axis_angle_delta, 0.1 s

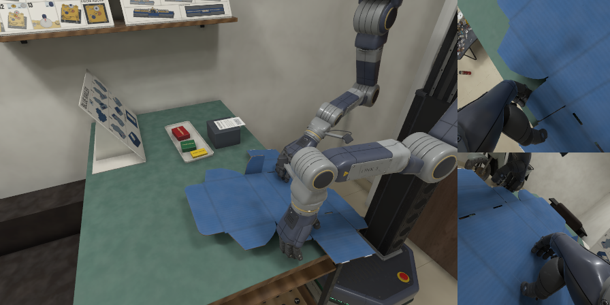R 422 -63 820, 23 5 -97, 94 25 24, 61, tips 14 9 124, 21 84 125, 4 85 125, -12 85 122, -28 87 109. L 543 166 842, -59 0 -81, -81 0 59, 60, tips 15 -9 124, 21 -84 126, 4 -85 126, -12 -85 122, -27 -87 109. Base. Camera 859 483 1387, -29 -77 -57, -93 37 -2

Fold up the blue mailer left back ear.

right position: 0.1 -0.1 -0.9; rotation: -0.26 0.96 -0.04 5.8; gripper: 6.0; thumb: 0.2 0.1 0.0; index: 0.0 0.1 0.0; middle: 0.0 -0.1 0.0; ring: 0.0 0.0 0.0; little: 0.0 0.0 0.0
left position: -0.5 -0.1 0.1; rotation: -0.05 1.00 -0.08 0.3; gripper: 6.0; thumb: 0.0 0.0 0.0; index: 0.0 0.0 0.0; middle: 0.0 0.0 0.0; ring: 0.0 0.0 0.0; little: 0.0 0.0 0.0
base: 0.0 0.0 0.0
